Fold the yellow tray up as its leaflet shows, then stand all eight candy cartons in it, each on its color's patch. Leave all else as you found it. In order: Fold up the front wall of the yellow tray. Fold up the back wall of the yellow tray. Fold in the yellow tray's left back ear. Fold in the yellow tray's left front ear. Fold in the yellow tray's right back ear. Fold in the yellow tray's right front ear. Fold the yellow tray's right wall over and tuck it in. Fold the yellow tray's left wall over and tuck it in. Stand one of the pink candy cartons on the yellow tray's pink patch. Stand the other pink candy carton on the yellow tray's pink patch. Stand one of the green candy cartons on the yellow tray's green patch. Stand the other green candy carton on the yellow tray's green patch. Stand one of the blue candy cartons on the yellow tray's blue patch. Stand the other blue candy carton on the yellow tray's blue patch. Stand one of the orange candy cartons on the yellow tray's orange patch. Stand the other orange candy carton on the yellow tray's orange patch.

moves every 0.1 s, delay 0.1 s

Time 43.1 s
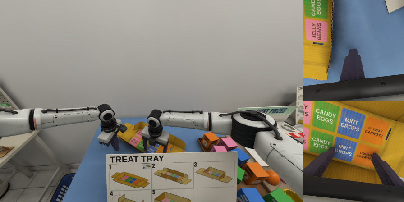C532 R503642332500600501591500459100e567554298 L449637335500600500473500404000e396544289

R500509498 L494500515500517500500
R500512499 L496500510501511500500
R501517500
R501518500
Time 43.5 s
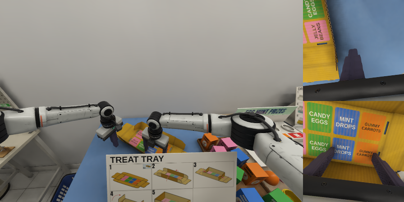C532 R503644332500600501586500448100e567555298 L446637342500600500448500415000e398545291

hold
L500502502499500500500
hold
hold
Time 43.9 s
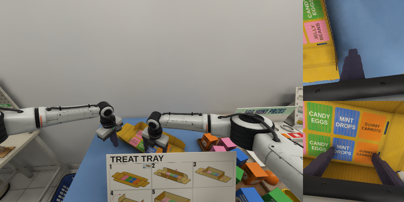C532 R503644332500600501586500448100e567556299 L446637343500600500448500415000e398545291

L504501524
L510502545500501500500
L523504542
L534505528
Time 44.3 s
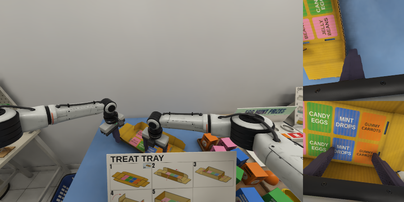C532 R503644332500600501586500448100e567556299 L447637349500600500448500415000e406547295

L541507508e534504511
L540508492e518500505
Re499505499 L528507476e498496500
L517506468
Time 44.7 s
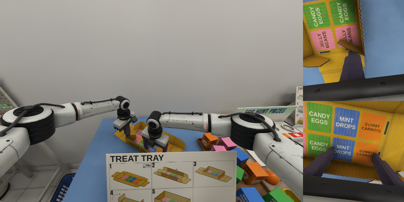C532 R503643332500600501586500448100e567555299 L462638357500600499447499415000e420549300

L511503479
L513501496499500500540
L526501514
L534500530499500500540
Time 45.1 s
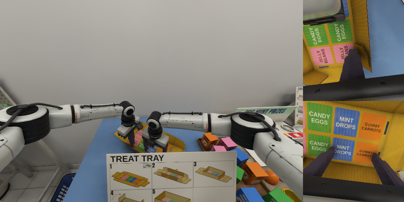C532 R503643332500600501585500448100e567555299 L470639347500600501447500415000e418548300

L526505526499500500540
L511512516500500500540
L502513509500500499540
L499513505500500500526
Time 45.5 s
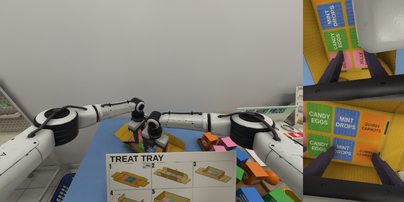C532 R503643332500600501585500448100e566555299 L481641356500600499447499415064e435553301

L498515503
L499517502
L498518501
hold
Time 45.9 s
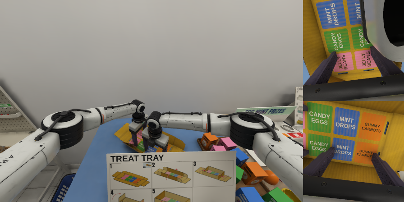C532 R503644333500600501585500448100e566555300 L481644358500600500447500415089e438555302

L498518501
hold
L499516501500500500460
L500506503500500500460
L502496505499501500460
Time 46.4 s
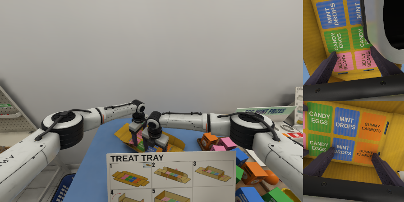C532 R503643332500600501585500448100e566555299 L481643358500600500447500415089e437555301

L506493510500501500460
L510493514500500500472
L506498510500500500500
L500501505500500500540
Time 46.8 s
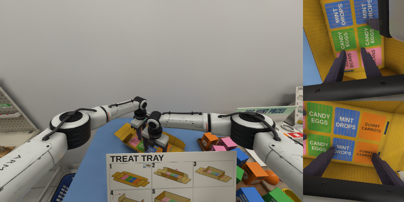C532 R503643332500600501585500448100e567555299 L484641360500600500446500416039e443555301

L492502501500500500540
L488503497500500500540e479494501
L487505495500500500540e479494502
L490507496499500499540
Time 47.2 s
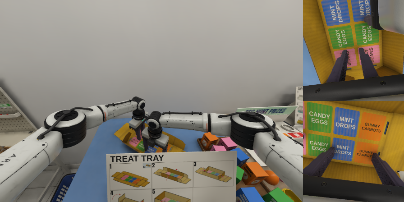C532 R503643332500600501585500448100e567555299 L480641359500600500446500416042e440554301

L495508499499500499540
L498510500500500500532
L500514502
R501516501500499500460 L499517501
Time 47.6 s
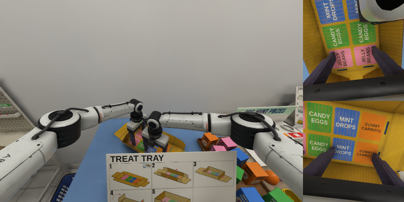C532 R503643332500600501585500448100e567555299 L479643359500600501446501416101e436554301

R501504501500499500460 L499520500
R503489502500500500460 L499522500
R512473508500500501460
R522464515500500501460 L498522500
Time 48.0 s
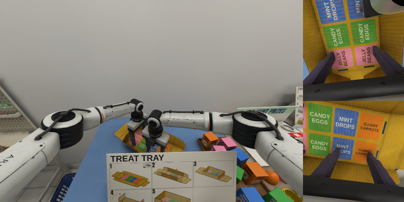C532 R504639332500600501585500448062e568554299 L479643359500600500446500416101e437555301

R528465519500500500460e523477498
R531470521499501500460e521480497
R537481522499501500472e522488495
R542492524
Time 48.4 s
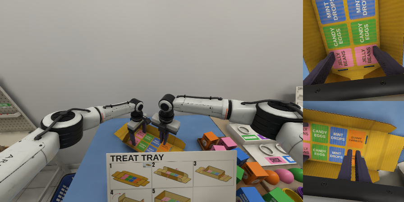C532 R517624340499600501585501447000e578545298 L479643359500600500446500416101e437555301

R544499524
R544502524
R543507524
R538516521
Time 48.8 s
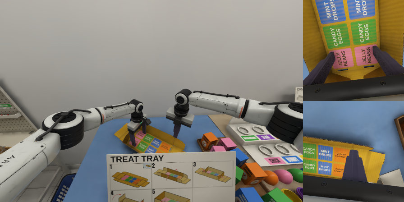C532 R537624349499600501585501447000e587545295 L479644359500600500446500416101e438555301

R523531514e502511499
R508541503
R497529481
R489512463
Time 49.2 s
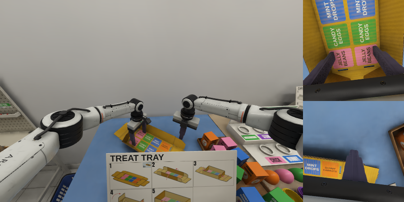C532 R545633352499600501585501447000e589549294 L479643359500600500446500416101e437554301

R477506462
R466507475
R459508494e473503512
R460508512e461503516
